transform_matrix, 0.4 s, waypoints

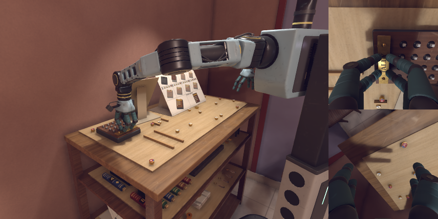R 487 -227 134, 15 0 -99, 0 100 0, 112, tips 19 -66 131, 19 66 131, -19 66 131, -19 -66 131. L 362 605 58, 1 0 -100, 91 42 1, 7, tips 18 12 130, 19 -11 130, -19 -11 129, -19 13 130. Base. Camera -429 790 418, 86 -40 -33, -43 -90 0
right matrix: -0.989 0.003 0.151 0.487 0.002 1.000 -0.003 -0.227 -0.151 -0.002 -0.989 0.134; gripper: 0.112; thumb: 0.019 -0.066 0.131; index: 0.019 0.066 0.131; middle: -0.019 0.066 0.131; ring: -0.019 -0.066 0.131
left matrix: -0.424 0.906 0.006 0.362 0.906 0.424 0.000 0.605 -0.003 0.005 -1.000 0.058; gripper: 0.007; thumb: 0.018 0.012 0.130; index: 0.019 -0.011 0.130; middle: -0.019 -0.011 0.129; ring: -0.019 0.013 0.130
base: 0.000 0.000 0.000

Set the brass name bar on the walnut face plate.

right matrix: -0.990 0.003 0.143 0.487 0.003 1.000 0.000 -0.228 -0.143 0.001 -0.990 0.134
left matrix: -0.417 0.909 0.000 0.362 0.909 0.417 -0.010 0.604 -0.009 -0.004 -1.000 0.058; gripper: 0.027; thumb: 0.018 0.022 0.132; index: 0.019 -0.021 0.131; middle: -0.019 -0.021 0.131; ring: -0.019 0.020 0.131
